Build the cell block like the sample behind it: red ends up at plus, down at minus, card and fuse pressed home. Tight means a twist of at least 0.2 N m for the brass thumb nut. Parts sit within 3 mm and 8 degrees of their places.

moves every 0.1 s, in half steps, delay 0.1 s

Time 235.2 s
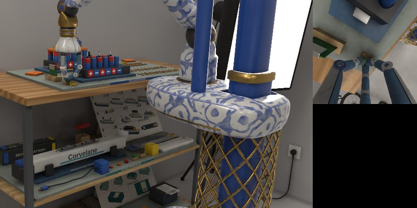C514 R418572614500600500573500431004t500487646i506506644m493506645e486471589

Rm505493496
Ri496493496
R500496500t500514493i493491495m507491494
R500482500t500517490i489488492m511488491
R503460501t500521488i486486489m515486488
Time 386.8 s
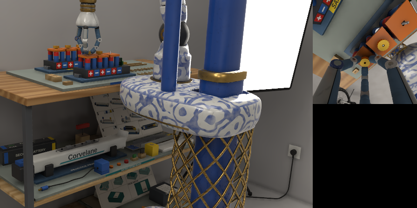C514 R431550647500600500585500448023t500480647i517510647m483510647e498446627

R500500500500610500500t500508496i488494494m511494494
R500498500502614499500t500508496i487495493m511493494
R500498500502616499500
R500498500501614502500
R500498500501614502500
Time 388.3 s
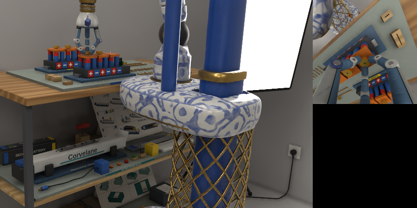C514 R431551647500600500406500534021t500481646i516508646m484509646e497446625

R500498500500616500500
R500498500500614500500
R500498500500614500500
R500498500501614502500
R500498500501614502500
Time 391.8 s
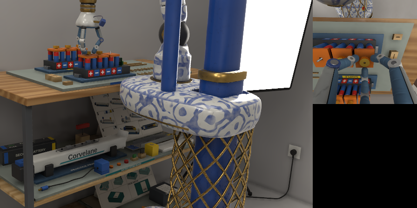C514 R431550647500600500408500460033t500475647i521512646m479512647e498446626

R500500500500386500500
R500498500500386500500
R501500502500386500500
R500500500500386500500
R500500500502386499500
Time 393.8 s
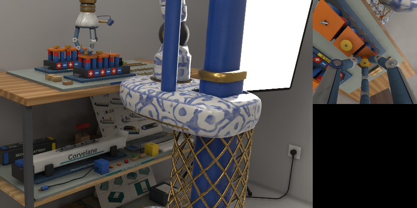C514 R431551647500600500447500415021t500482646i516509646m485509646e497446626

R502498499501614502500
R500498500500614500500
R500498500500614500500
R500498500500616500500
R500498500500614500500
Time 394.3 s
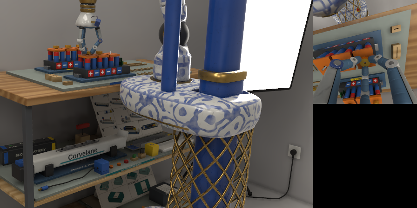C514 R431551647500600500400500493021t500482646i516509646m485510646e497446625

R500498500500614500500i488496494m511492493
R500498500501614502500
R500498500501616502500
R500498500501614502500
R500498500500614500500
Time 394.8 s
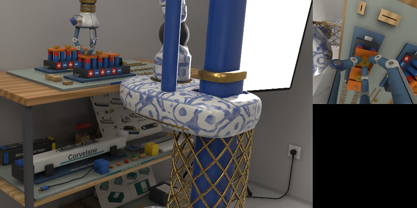C514 R431551647500600500454500589021t500482646i516509646m484509646e497446624

R500498500500614500500
R500498500501614502500
R500498500501614502500
R500498500500614500500
R500498500500616500500
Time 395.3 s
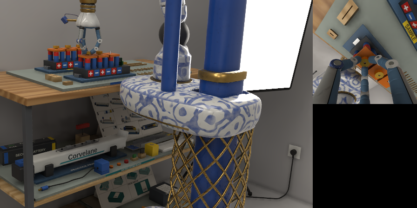C514 R431551647500600500554500584021t500482646i516509646m484509646e497446624

R500498500502614499500
R500498500500614500500
R500498500501606502500
R502498499501568502500
Ri489494495m512493494
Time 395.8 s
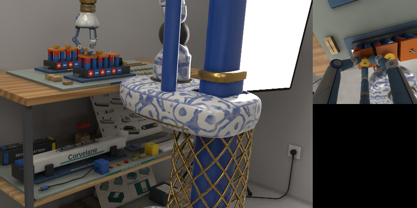C514 R431551647500600500600500505021t500482646i516510646m484509646e497446623

R500498500499504498500
hold
hold
R502498499500452500500t500506497i491496496m509495496
R502498499500406500500t500502499i497499499m503498499
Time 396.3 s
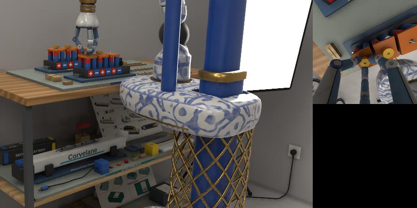C514 R431551647500600500599500485021t500482646i516509646m484509646e496446623

R500498500500386500500t500499500i501500500m500501500
R500498500500386500500t500499500i502500500m499501500
R500498500500384500500t500499500i502500500m499501500
R501500502500384500500t500498500i502501500m498501500
R500500500500384500500t500497500i502501500m498502500
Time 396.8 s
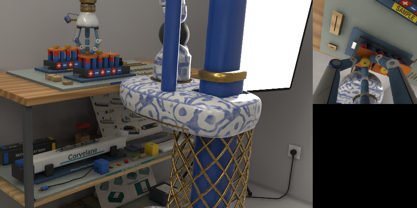C514 R431551647500600500568500573025t500480646i518510646m482510647e497446624

R500500500499386498500
R500500500499386498500t500498500m498501500
R500500500500384500500i501501500
R502498499500384500500t500499500i501501500
R502498499500386500500
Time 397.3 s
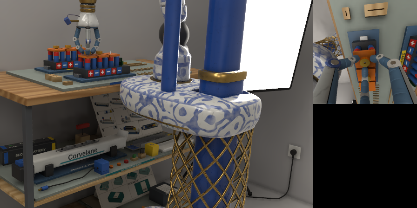C514 R431551647500600500469500595031t500476646i520512646m480512647e497446625

R501500502499386498500
R499500503499384498500
R500500500500384500500
R500500500500384500500
R500500500499386498500
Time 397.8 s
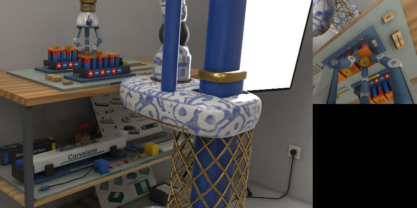C514 R431551647500600500405500530032t500476646i521512646m479512647e497446625

R500500500499386498500
R500500500500384500500
R500498500500384500500
R500498500500386500500
R500500500500386500500t500502500i498499500m502499500
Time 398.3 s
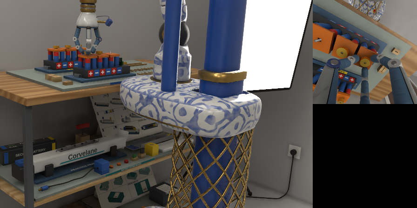C514 R431551647500600500435500424032t500476646i521512646m479512647e498446626

R500500500500386500500t500504500i496498500m504498500
R500500500500392500500t500504500i496498500m504498500
R500500500500432500500t500504500i496497500m504498500
R502500499500482500500t500504500i496497500m504498500
R500500500500542500500t500501500i498498499m503499499
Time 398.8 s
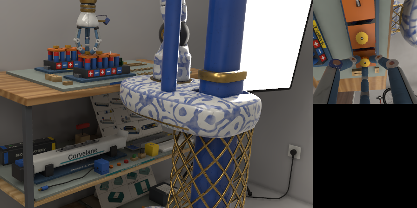C514 R431551647499600500521500402024t500480646i517510647m483510647e498446626

R500500500500588500500t500504497i494496496m507496496
R500500500500610500500t500508496i489495494m511493494
R500500500500614500500t500509496i488495494m511492494
R500498500500614500500
R500498500500614500500m510492494
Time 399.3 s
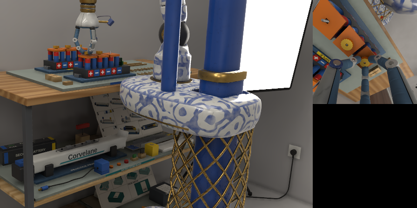C514 R431551647500600500451500413021t500481646i516508646m485510646e498446626

R500498500500614500500i488496495m510491494
R500498500500614500500
R500498500500614500500
R502498499501614502500
R502498499501614502500
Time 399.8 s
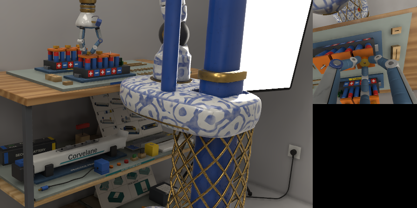C514 R431551647500600500400500499021t500481646i516509646m484509646e497446626

R502498499500614500500
R500498500500612500500
R500498500500614500500
R502498499501614502500
R502498499501614502500
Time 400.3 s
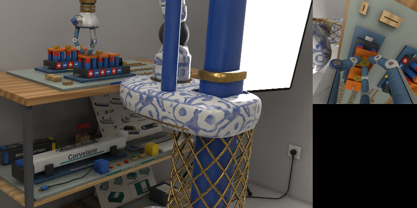C514 R431551647500600500440500580021t500481646i516509646m484509646e497446625

R502498499500612500500
R500498500500614500500
R500498500500614500500
R502498499501612502500
R502498499501612502500
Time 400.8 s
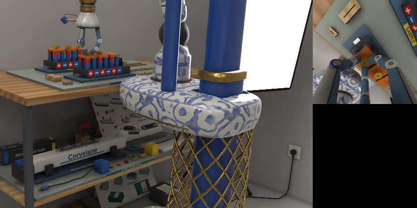C514 R431551647500600500549500587021t500481646i516509646m484509646e497446624

R502498499500614500500
R500498500500614500500
R500498500500606500500
R500498500500568500500
R500498500500526500500
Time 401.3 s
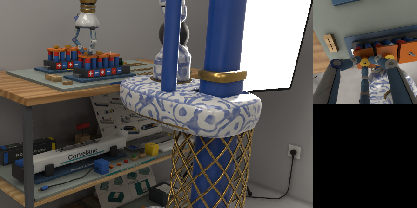C514 R431551647500600500600500503021t500481646i516509646m484509646e497446624

hold
hold
R500498500500454500500t500506497i491497496m508493496
R500498500500410500500t500502499i497499499m503498499
R500498500500394500500t500499500i501499500m500501500
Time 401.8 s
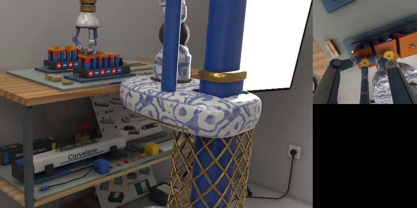C514 R431551647500600500600500504021t500481646i515510646m483508646e497446624

R502498499500394500500t500499500i502499500m500502500
R502500499500392500500t500498500i502500500m499502500
R500500500500392500500t500498500i502500500m499502500
R500500500499392498500t500497500i503501500m498502500
R500500500499392498500t500502501i498498500m503499500
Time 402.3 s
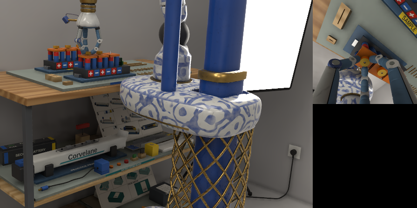C514 R431551647499600500560500580026t500479646i518511647m482510647e497446624

R500500500500392500500t500504500i496497500m505497500
R500500500500400500500t500505500
R500500500500436500500t500501499i498499499m502499499
R500500500500484500500t500504498i493496496m507497496
R500500500500544500500t500508497i489493494m512495494
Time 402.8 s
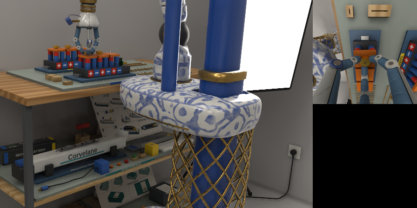C514 R431551647500600500471500596023t500481647i517510647m483509648e497446625

R500498500500588500500t500509496i488492493m514494493
R500498500500608500500
R500498500500614500500i487494494m512494494
R500498500501614502500
R500498500501614502500
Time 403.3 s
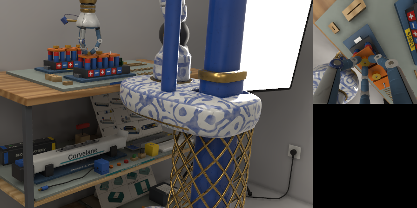C514 R431551647500600500539500592021t500482646i517508646m485509646e497446625

R500498500500614500500e497500490
R501498502500614500500
R501498502500614500500
R501498502501606502500i486495494
R500498500500568500500
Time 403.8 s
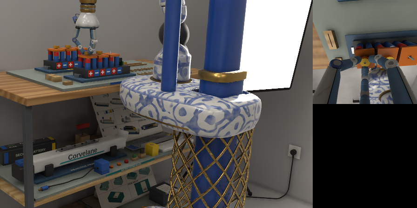C514 R431551647500600500598500522021t500482646i517508646m485509646e496446623

hold
R501498502502504499500
hold
R501498502500500500500
hold
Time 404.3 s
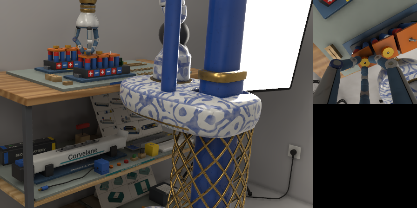C514 R431551647500600500598500481021t500482646i516509646m484509646e496446623

hold
R502498499500452500500t500506497i490496495m509495495
R502498499500404500500t500502500i497499499m503498499
R500498500500384500500t500499500i501500500m500501500
R500498500500382500500t500499500i502500500m500502500
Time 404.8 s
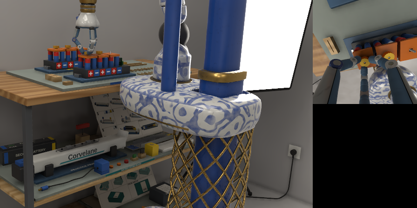C514 R431551647500600500600500505021t500481646i516510646m483508646e497446623

R500498500500382500500t500498500i502500500m499502500
R500500500499382498500t500498500i502500500m499502500
R500500500499384498500t500497500i503501500m498502500
R500500500500382500500t500503500i497498500m503499500
R502500499500382500500i495498500m505498500
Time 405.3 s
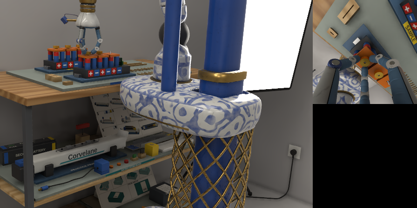C514 R431551647500600500533500594028t500478646i519511647m481510647e497446624

R502500499500390500500t500505500
R500500500499432498500t500501500i497498499m503499499
R500500500499482498500t500504498i493494496m507497496
R500500500500542500500t500507496i489491493m511494493
R500500500501588502500t500506497i492492495m509496495
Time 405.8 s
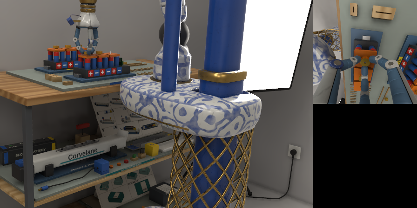C514 R431551647500600500462500592022t500481647i516511647m484509647e497446624

R500498500501610502500i491493495m509495496
R500498500500614500500t500507497i489493495m509495496
R500498500500614500500t500508497i488493494m510494495
R500498500501614502500t500509496i487493493m511493494
R500498500501614502500
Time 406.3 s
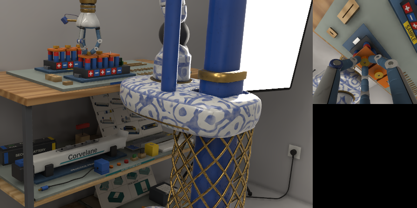C514 R431551647500600500552500585021t500481646i517509647m485509646e497446624

R500498500500614500500
R498498501500614500500
R500498500501606502500
R500498500501566502500
R500498500500524500500
